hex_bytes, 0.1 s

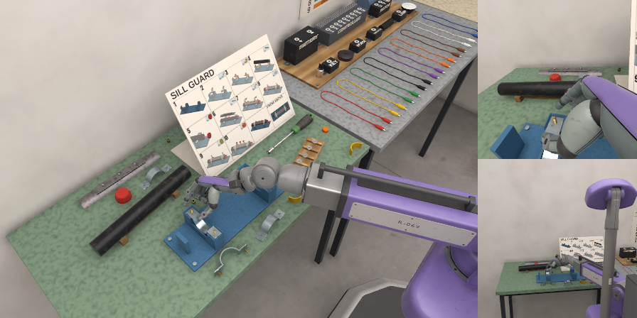R -141 855 570, -55 67 -50, -70 -5 71, 23, tips 15 18 122, 15 78 123, 7 34 78, -8 29 71, -17 31 61. Base. Camera 929, -2 75 66, 100 2 0

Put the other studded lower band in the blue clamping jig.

8478067C1800800800C377FF80F7FF8037EA8068008008007FE8078127FA80180F800800800
